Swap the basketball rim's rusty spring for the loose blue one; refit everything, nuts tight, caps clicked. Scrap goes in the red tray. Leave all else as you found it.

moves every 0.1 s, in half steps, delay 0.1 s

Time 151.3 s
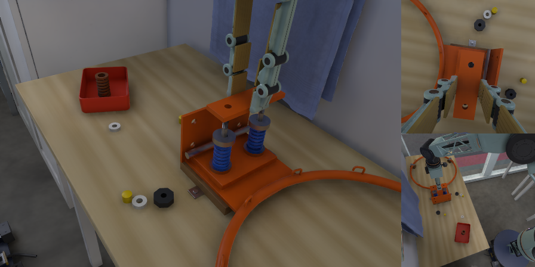C538 R524567370500600500440500580043e418430380

hold
hold
hold
R497498499
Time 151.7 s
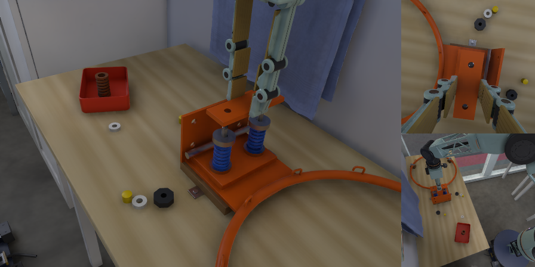C538 R524569370500600500440500580043e419431380

R497502499
R500512500
R500526500
R500534500
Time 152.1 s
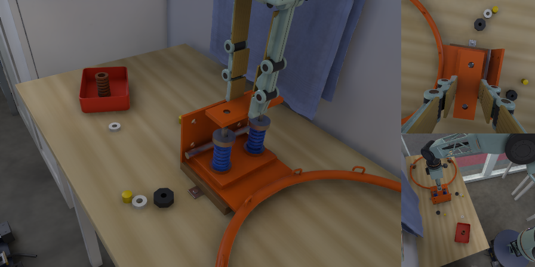C538 R523570370500600500440500580043e419431380

R500532500
R500530500
R500528500
R500516500
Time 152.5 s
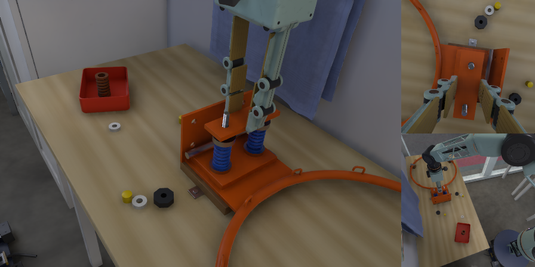C538 R523578370500600500440500580043e421435380

hold
hold
R500502500500500500515
hold
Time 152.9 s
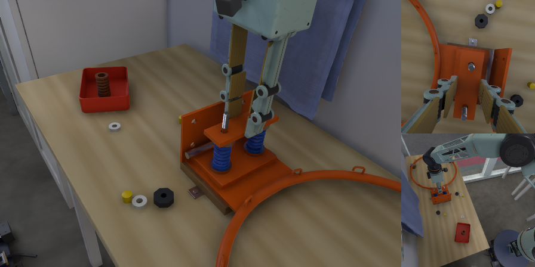C538 R523580370500600500440500580043e421436380

hold
R500500500
hold
hold
R500472500500504500483
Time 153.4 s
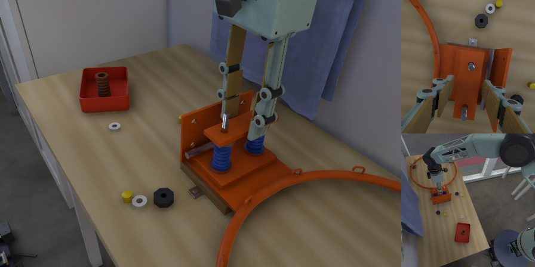C538 R523580370500600500440500580058e422436380

R499442498500510500500
R493412497500516500500
R484410493501522502500
R474422488501524502500
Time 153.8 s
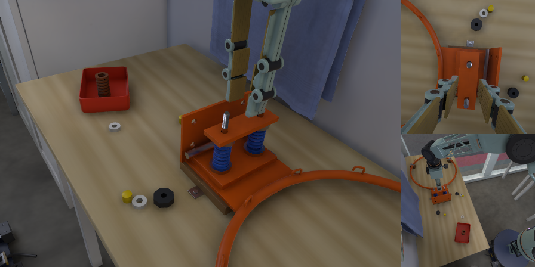C538 R522567369501600500447501585041e418430380

R464444482501524502500
R453478476501524502500
R443502471499524503500
R434532467499522503500
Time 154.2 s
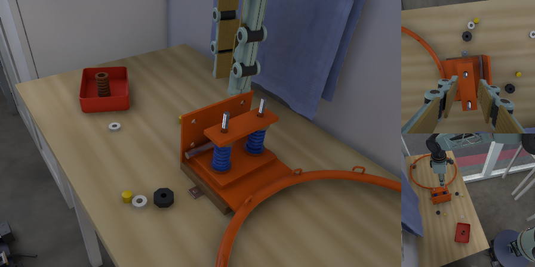C538 R514557365501600500464500593041e410419378

R430552465501522502500
R430568465501524502500
R434572467499524503500
R440578470498524501500
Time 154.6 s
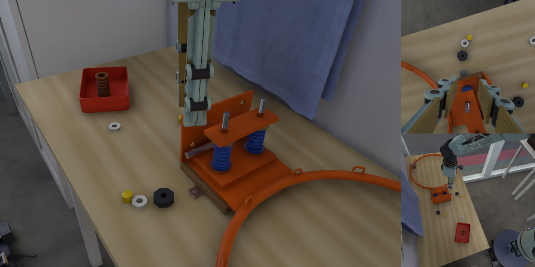C538 R499569358501600501481500598041e405414373

R443582471499524503500
R445584474499522503500
R450586474498522501500
R454582478500524500500
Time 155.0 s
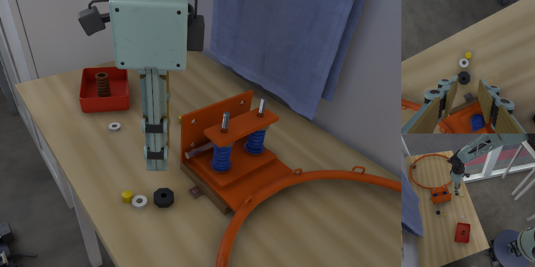C538 R487587351500600500498500600041e406416368

R462576483500524500500
R477558488498524501500
R487538494498522501500
R496518498
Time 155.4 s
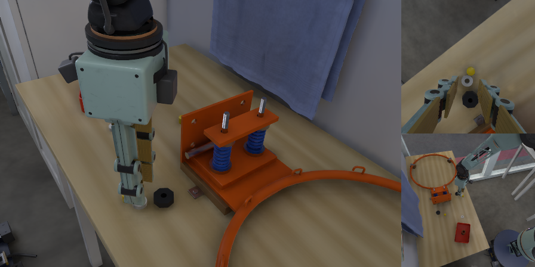C538 R480602348500600500516500599041e410422364

R499504498500504500500
hold
hold
R500512500
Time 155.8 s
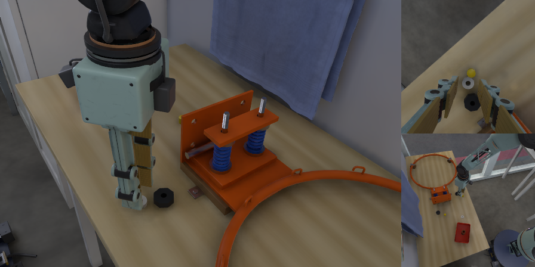C538 R480603348500600500520500598041e411424363

R500522500
R502526499
R500520500
R500512500
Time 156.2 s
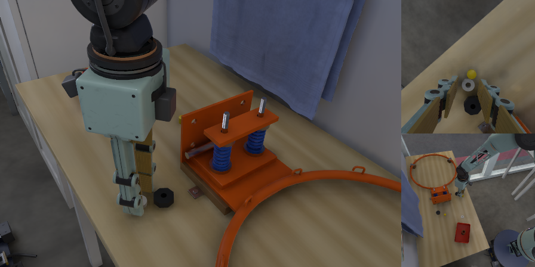C538 R480607348500600500520500598041e413426363

hold
hold
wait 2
R500500500500500500478
hold
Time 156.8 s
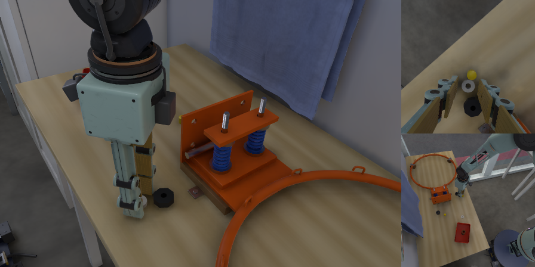C538 R480608348500600500520500598041e413427363

hold
hold
hold
hold
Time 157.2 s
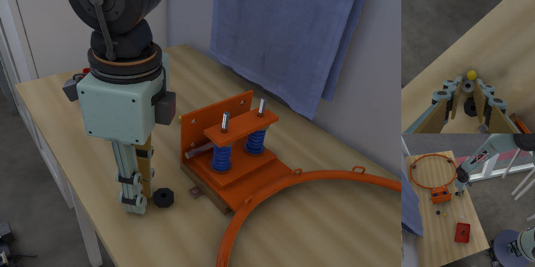C538 R480608348500600500520500598024e413427363

R500500500500500500492
hold
R500500500500500500504
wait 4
R500478500
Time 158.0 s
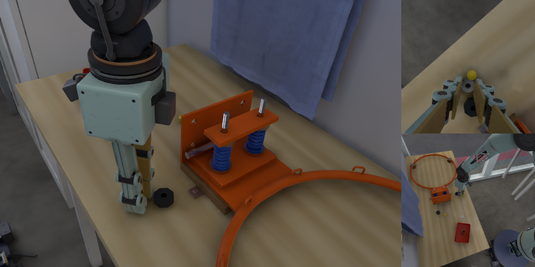C538 R480608348500600500520500598023e413427363

R500452500500502500500
R502424503500514500500
R509414504501526502500
R520402509499530503500
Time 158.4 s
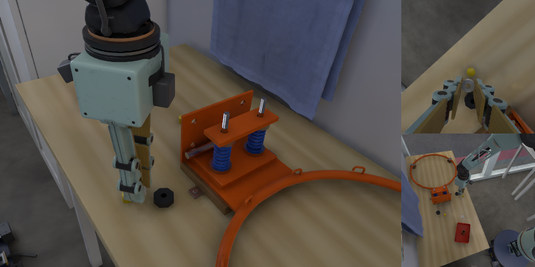C538 R480599348501600500524500597023e409421364

R534400515499532503500
R550406522501532502500
R566416528501532502500
R580432536501532502500
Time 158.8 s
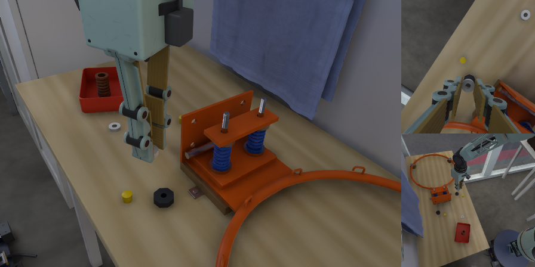C538 R487578351500600500546500589023e403412368

R589450540500532500500
R593472540499532498500
R589488540501532497500
R567500530501532497500
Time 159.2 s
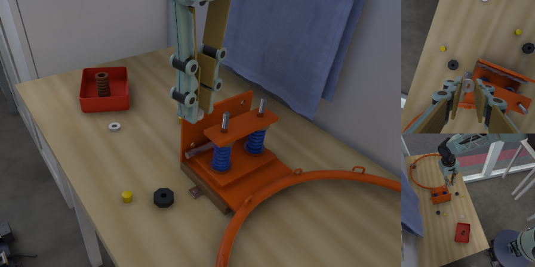C538 R505566359498600500566501575023e408417374

R543510518500528496500
R521510508501518495500
hold
hold
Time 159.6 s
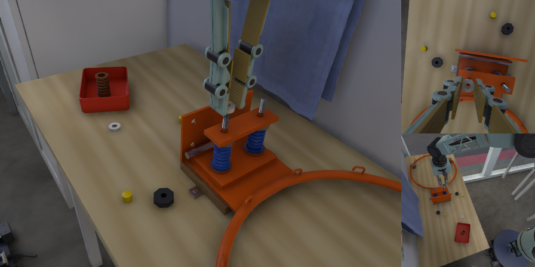C538 R515566364499600499580501561023e413424376

hold
R500506500
R500510500
R500514500
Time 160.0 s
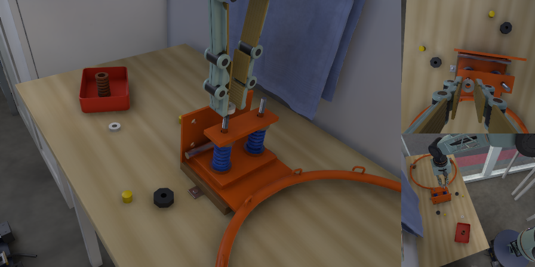C538 R515567363500600500580500560023e413424376

R500512500
hold
R500502500
hold
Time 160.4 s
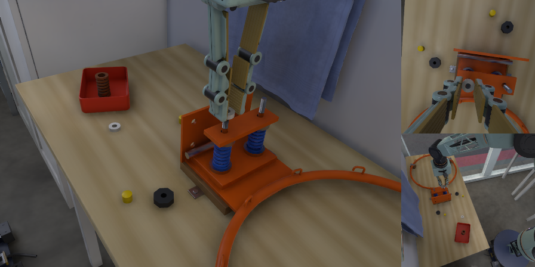C538 R515569363500600500580500560023e414425376

hold
R500518500
R500534500
R500544500
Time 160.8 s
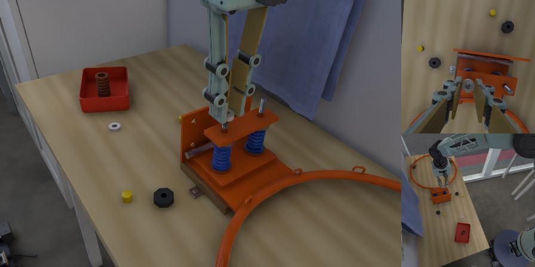C538 R515571363500600500580500560023e414425376

R500536500
R500520500
hold
R498502501
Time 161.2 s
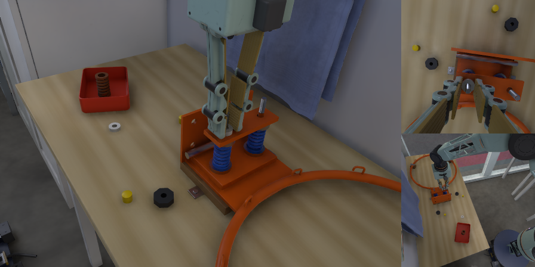C538 R515578363500600500580500560023e417429376

hold
R500502500500500500517
hold
hold
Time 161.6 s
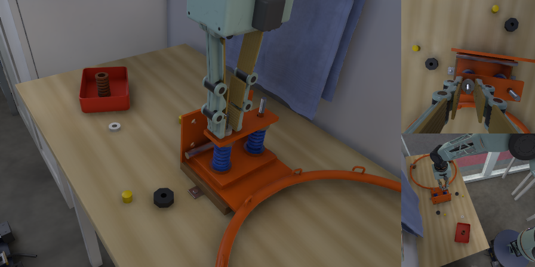C538 R515578363500600500580500560028e417429376

hold
hold
hold
R500474500
R500448500
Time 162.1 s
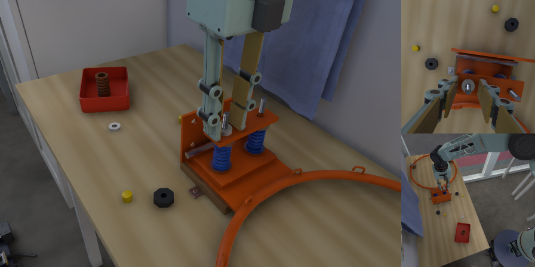C538 R515578363500600500580500560041e417429376

R498436501
R495448503
R479470515
R458488527
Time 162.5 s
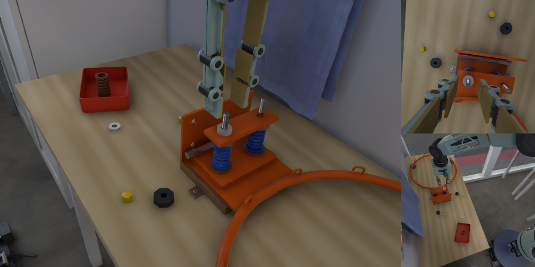C538 R514566364501600500580499560041e412423376

R438512541
R425532549
R418544553
R418548553
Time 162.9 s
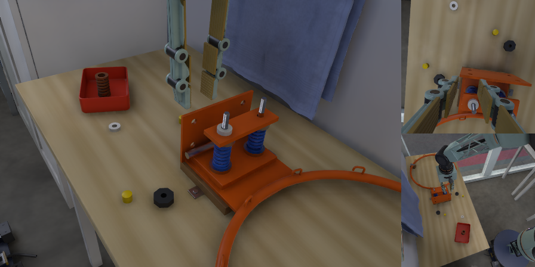C538 R500570373501600500580499560041e406414381

R419552552
R421554551
R423558550
R423560550
